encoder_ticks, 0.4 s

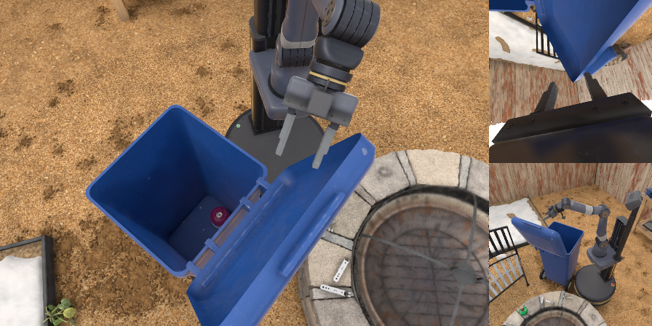R joints 13 13 52 -21 69 19, 556 -194 1012, 59 -49 -64, 58 81 -9, 55. Torso joints 524. Camera 781 -336 1555, -40 8 -91, 26 97 -3
2198,2201,2635,1804,2835,2264,55,524

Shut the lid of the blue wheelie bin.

2018,2338,2431,1600,3037,2336,52,524
